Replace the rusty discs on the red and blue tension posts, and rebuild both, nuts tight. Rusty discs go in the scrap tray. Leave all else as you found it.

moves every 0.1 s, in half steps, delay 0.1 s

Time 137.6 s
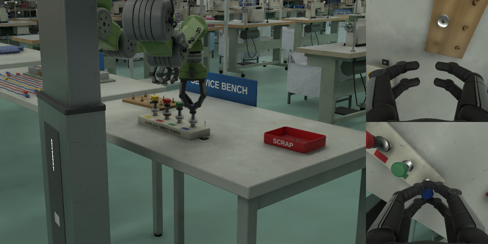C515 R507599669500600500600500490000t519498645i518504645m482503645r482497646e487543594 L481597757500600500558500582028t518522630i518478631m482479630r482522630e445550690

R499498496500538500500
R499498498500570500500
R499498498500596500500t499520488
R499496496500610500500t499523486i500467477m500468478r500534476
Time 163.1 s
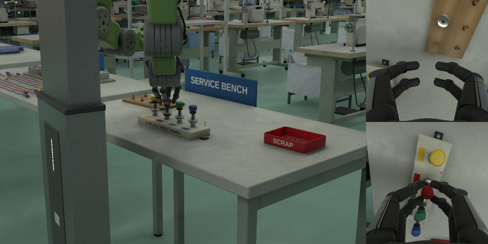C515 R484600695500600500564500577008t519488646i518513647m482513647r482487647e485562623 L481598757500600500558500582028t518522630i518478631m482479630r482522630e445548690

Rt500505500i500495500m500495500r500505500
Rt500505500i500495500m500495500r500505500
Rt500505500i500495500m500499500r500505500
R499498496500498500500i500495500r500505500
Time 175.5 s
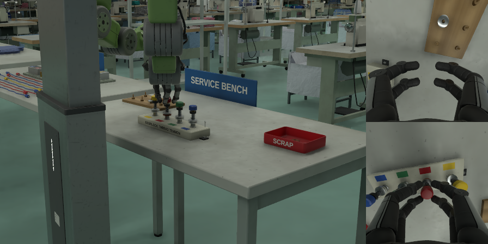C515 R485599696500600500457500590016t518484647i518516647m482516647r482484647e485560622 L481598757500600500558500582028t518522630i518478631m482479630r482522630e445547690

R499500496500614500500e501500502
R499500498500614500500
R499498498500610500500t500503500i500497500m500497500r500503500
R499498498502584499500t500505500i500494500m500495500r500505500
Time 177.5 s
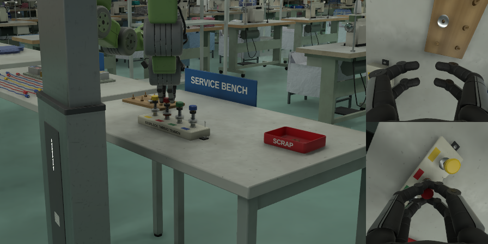C515 R485599696500600500506500600000t519499645i518505647m482503645r482496646e485561622 L481598757500600500558500582028t518522630i518478631m482479630r482522630e445547690

R499498496500386500500t499525483i500459468m500464472r500538471
R499498498500386500500t499526481i500457465m500462469r500539468
R498498499500386500500m500462470
R499496496500384500500
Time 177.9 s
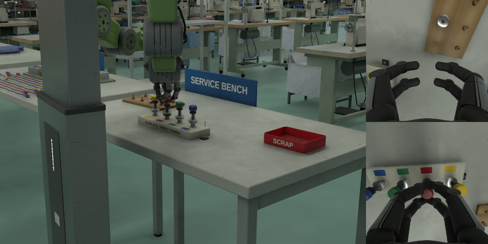C515 R485599696500600500431500572000t520500644i518505647m482503645r482496646e485558621 L481598757500600500558500582028t518522630i518478631m482479630r482522630e445547690

R499496496500384500500t499524483
R497498497500386500500
R497498497500386500500
R499498496500384500500
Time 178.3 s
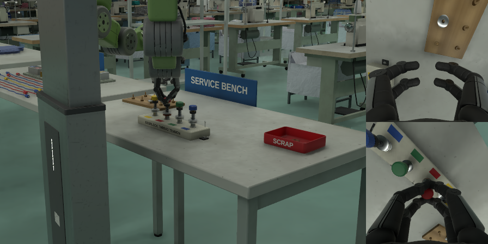C515 R485599696500600500401500487000t520501643i518507648m482503645r482496646e485554620 L481598757500600500558500582028t518522630i518478631m482479630r482522630e445547690

R499498496502386499500
R499498496502386499500
R499498496500386500500i500455463
R499498496500386500500
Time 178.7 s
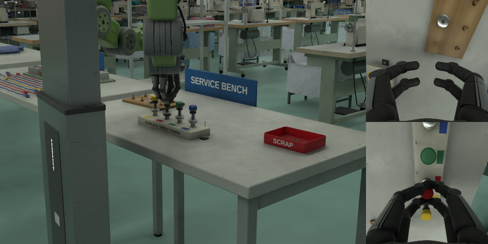C515 R485599696500600500434500425000t520501643i518508648m482502645r482495646e485552620 L481598757500600500558500582028t518522630i518478631m482479630r482522630e445547690

R499498496500384500500
R499498496502384499500
R499498496502386499500
R499498496500386500500
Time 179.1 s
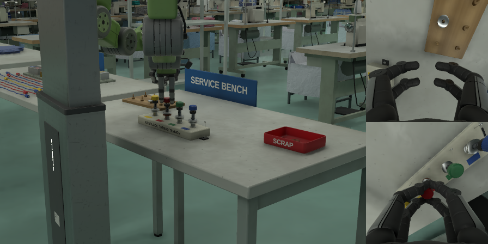C515 R484599696500600500521500402000t520501643i518508648m482502644r482495646e485548619 L481598757500600500558500582028t518522630i518478631m482479630r482522630e445547690

R499498498500386500500
R499498498500386500500
R499498498500386500500
R499498498500384500500
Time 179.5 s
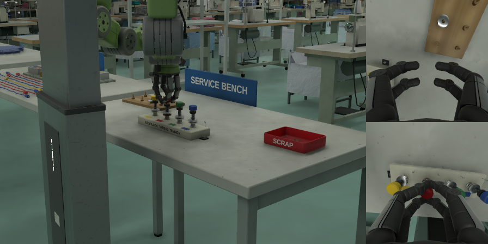C515 R484599695500600500586500449000t520501643i518508648m482501644r482494647e485544619 L481597757500600500558500582028t518522630i518478631m482479630r482522630e445547690

R499498498500384500500
R499498498500402500500t498520487i500458468m500468476r500538471
R499498498500430500500t499506496i500475484m500484490r500522486
Rt499489502i500499495m500507500r500499497
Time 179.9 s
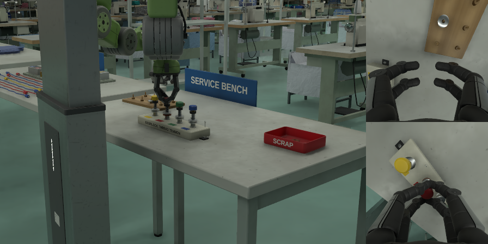C515 R485599695500600500599500511000t520501643i518508649m482501644r482494647e485542619 L481598757500600500558500582028t518522630i518478631m482479630r482522630e445547690

R499498498501508502500t499484504i500508498m500515503r500490500
R499496498501548502500t499485504
R499496496502584499500t499489503i500511502m500514503r500488502
R499498496499608498500t500496500i500505501m500507501r500494501
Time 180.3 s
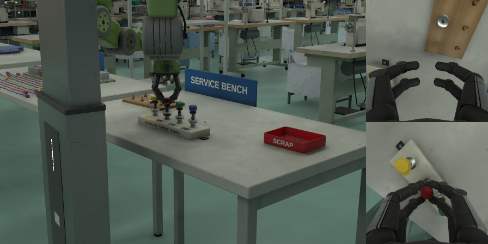C515 R485599696500600500599500488014t519485647i518515646m482515646r482485646e485543618 L481597757500600500558500582028t518522630i518478631m482479630r482522630e445547690

R499500496500614500500t500499500i500501500m500502500r500498500e499512502
R499498498500614500500m500499500r500501500
R499500498500614500500t500501500
R499498498500616500500
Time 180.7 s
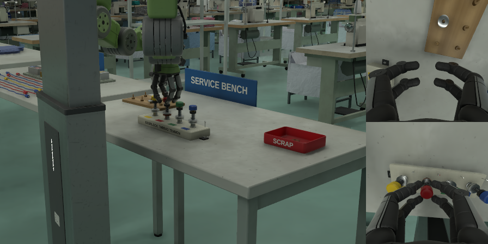C515 R485599696500600500566500425017t519483647i518516646m482517647r482483647e485545619 L481598757500600500558500582028t518522630i518478631m482479630r482522630e445547690

R499500496500616500500
R499498498500614500500
R499498498500614500500
R499500498500614500500
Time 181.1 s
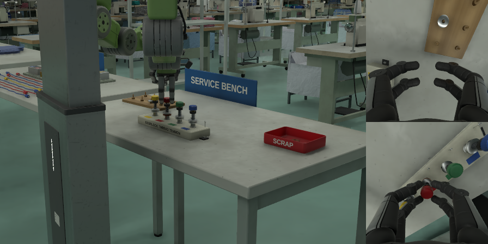C515 R485599696500600500490500401016t519484647i518516646m482516647r482484647e485549619 L481597757500600500558500582028t518522630i518478631m482479630r482522630e445547690

R499500498500614500500
R499500496500616500500
R499498496500616500500
R499498498500614500500
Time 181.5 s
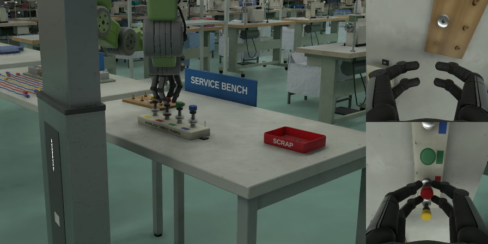C515 R484599695500600500414500449016t519484647i518516646m482516647r482484647e485554620 L481598757500600500558500582028t518522630i518478631m482479630r482522630e445547690

R499498498500614500500
R499498498500614500500
R499500496500614500500
R499500498500614500500
